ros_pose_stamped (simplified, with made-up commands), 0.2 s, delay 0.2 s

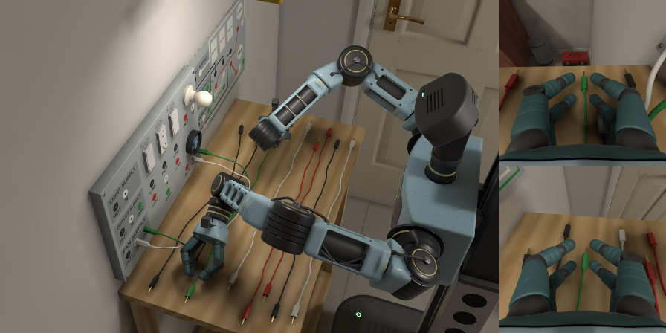R 516 -260 55, 9 -82 -56, -99 -11 0, 19, tips 19 -18 131, 19 18 131, -19 18 131, -19 -18 131. L 540 296 40, 3 89 -45, 100 -4 -1, 20, tips 19 18 131, 19 -18 131, -19 -18 131, -19 18 131. Base. Camera 174 963 1169, 23 -66 -71, -94 -33 0
right_pose: {position: {x: 0.5164, y: -0.2603, z: 0.0550}, orientation: {x: 0.657, y: -0.591, z: 0.349, w: 0.312}}
right_gripper: {position: 0.0193}
right_thumb: {thumb_x: 0.0186, thumb_y: -0.0178, thumb_z: 0.1310}
right_index: {index_x: 0.0186, index_y: 0.0177, index_z: 0.1308}
right_middle: {middle_x: -0.0186, middle_y: 0.0180, middle_z: 0.1309}
right_ring: {ring_x: -0.0186, ring_y: -0.0180, ring_z: 0.1309}
left_pose: {position: {x: 0.5400, y: 0.2960, z: 0.0397}, orientation: {x: -0.615, y: -0.591, z: -0.374, w: 0.365}}
left_gripper: {position: 0.0201}
left_thumb: {thumb_x: 0.0186, thumb_y: 0.0182, thumb_z: 0.1311}
left_index: {index_x: 0.0186, index_y: -0.0181, index_z: 0.1310}
left_middle: {middle_x: -0.0186, middle_y: -0.0180, middle_z: 0.1309}
left_ring: {ring_x: -0.0186, ring_y: 0.0182, ring_z: 0.1311}
base: {forward: 0.0000, left: 0.0000, turn_left: 0.000}

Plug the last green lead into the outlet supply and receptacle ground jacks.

right_pose: {position: {x: 0.5168, y: -0.2583, z: 0.0551}, orientation: {x: 0.657, y: -0.591, z: 0.349, w: 0.312}}
right_gripper: {position: 0.0191}
right_index: {index_x: 0.0186, index_y: 0.0178, index_z: 0.1308}
right_middle: {middle_x: -0.0186, middle_y: 0.0172, middle_z: 0.1307}
right_ring: {ring_x: -0.0186, ring_y: -0.0174, ring_z: 0.1308}
left_pose: {position: {x: 0.5418, y: 0.2955, z: 0.0394}, orientation: {x: -0.616, y: -0.589, z: -0.376, w: 0.362}}
left_gripper: {position: 0.0198}
left_index: {index_x: 0.0186, index_y: -0.0182, index_z: 0.1309}
left_ring: {ring_x: -0.0186, ring_y: 0.0183, ring_z: 0.1310}
